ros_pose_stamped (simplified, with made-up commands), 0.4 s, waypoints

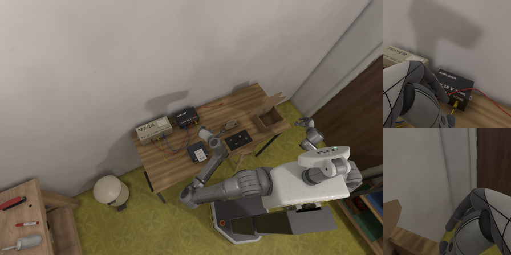R 523 -331 202, 59 34 -73, 50 -86 0, 9, tips 17 33 123, 18 69 124, 7 47 80, -11 43 71. L 523 329 201, 59 -34 -73, -49 -87 0, 10, tips 17 -32 122, 18 -70 124, 7 -47 80, -11 -43 71. Base. Camera -83 555 1521, 43 -8 -90, -11 -99 4
right_pose: {position: {x: 0.5225, y: -0.3311, z: 0.2018}, orientation: {x: -0.898, y: -0.242, z: -0.354, w: 0.095}}
right_gripper: {position: 0.0089}
right_thumb: {thumb_x: 0.0167, thumb_y: 0.0326, thumb_z: 0.1225}
right_index: {index_x: 0.0180, index_y: 0.0689, index_z: 0.1239}
right_middle: {middle_x: 0.0069, middle_y: 0.0466, middle_z: 0.0798}
right_ring: {ring_x: -0.0112, ring_y: 0.0432, ring_z: 0.0708}
left_pose: {position: {x: 0.5227, y: 0.3295, z: 0.2012}, orientation: {x: 0.900, y: -0.237, z: 0.352, w: 0.095}}
left_gripper: {position: 0.0102}
left_thumb: {thumb_x: 0.0166, thumb_y: -0.0317, thumb_z: 0.1223}
left_index: {index_x: 0.0183, index_y: -0.0696, index_z: 0.1241}
left_middle: {middle_x: 0.0070, middle_y: -0.0466, middle_z: 0.0801}
left_ring: {ring_x: -0.0110, ring_y: -0.0432, ring_z: 0.0709}
base: {forward: 0.0000, left: 0.0000, turn_left: 0.000}

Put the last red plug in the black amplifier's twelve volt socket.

right_pose: {position: {x: 0.5232, y: -0.3299, z: 0.2019}, orientation: {x: -0.899, y: -0.242, z: -0.354, w: 0.094}}
right_gripper: {position: 0.0087}
right_thumb: {thumb_x: 0.0167, thumb_y: 0.0319, thumb_z: 0.1225}
right_index: {index_x: 0.0184, index_y: 0.0692, index_z: 0.1231}
right_middle: {middle_x: 0.0068, middle_y: 0.0471, middle_z: 0.0793}
right_ring: {ring_x: -0.0113, ring_y: 0.0439, ring_z: 0.0704}
left_pose: {position: {x: 0.6466, y: 0.2664, z: 0.1431}, orientation: {x: 0.864, y: -0.364, z: 0.321, w: 0.131}}
left_gripper: {position: 0.0101}
left_thumb: {thumb_x: 0.0169, thumb_y: -0.0315, thumb_z: 0.1223}
left_index: {index_x: 0.0182, index_y: -0.0697, index_z: 0.1241}
left_middle: {middle_x: 0.0070, middle_y: -0.0466, middle_z: 0.0798}
base: {forward: -0.0001, left: 0.0003, turn_left: 0.000}
